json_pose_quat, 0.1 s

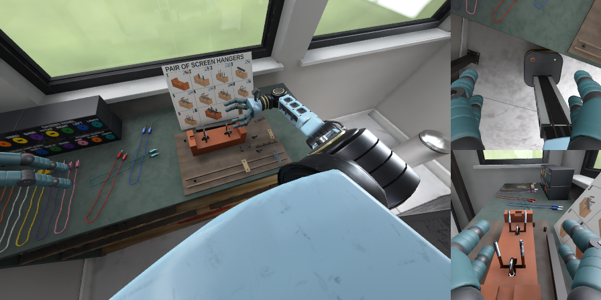R 475 -343 148, 30 94 -17, 95 -31 -1, 88, tips 19 -51 131, 19 52 132, -19 52 131, -19 -52 131. L 360 198 379, 0 0 -100, 0 -100 0, 112, tips 19 66 131, 19 -66 131, -19 -66 131, -19 66 131. Base. Head -36 58. Camera 108 -42 629, 42 -31 -85, -59 -81 0
{"right": {"position": [0.475, -0.343, 0.148], "rotation": [0.382, -0.620, -0.446, -0.520], "gripper": 0.088, "thumb": [0.019, -0.051, 0.131], "index": [0.019, 0.052, 0.132], "middle": [-0.019, 0.052, 0.131], "ring": [-0.019, -0.052, 0.131]}, "left": {"position": [0.360, 0.198, 0.379], "rotation": [0.000, 1.000, 0.000, -0.001], "gripper": 0.112, "thumb": [0.019, 0.066, 0.131], "index": [0.019, -0.066, 0.131], "middle": [-0.019, -0.066, 0.131], "ring": [-0.019, 0.066, 0.131]}, "base": [0.000, 0.000, 0.000], "head": [-0.632, 1.019]}

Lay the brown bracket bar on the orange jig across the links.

{"right": {"position": [0.490, -0.337, 0.162], "rotation": [0.333, -0.684, -0.483, -0.432], "gripper": 0.069, "thumb": [0.019, -0.040, 0.131], "index": [0.019, 0.042, 0.132], "middle": [-0.019, 0.041, 0.131], "ring": [-0.019, -0.040, 0.131]}, "left": {"position": [0.361, 0.198, 0.379]}}
